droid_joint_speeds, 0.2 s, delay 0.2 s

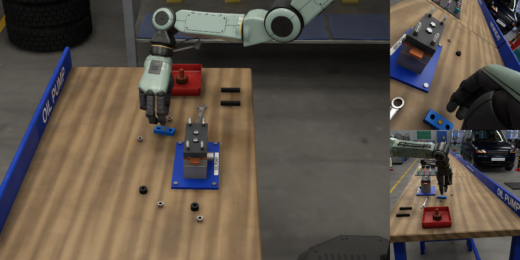R joints 17 34 54 37 -90 -93, 661 -50 875, -1 0 -100, 25 97 0, 29, tips 20 32 149, 31 80 150, 8 80 150, -14 49 80. Torso joints 759. Base. Camera 471 1494 1859, 5 -83 -56, -100 -5 -2

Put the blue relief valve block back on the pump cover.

[0.00, 0.01, -0.03, 0.00, 0.01, -0.01, 0.75, 0.000, 0.000, 0.000, 0.000, 0.000, 0.000, 0.000, 0.000, 0.000, 0.000, 0.000, 0.000, 0.000, 0.000, 0.000, 0.00]
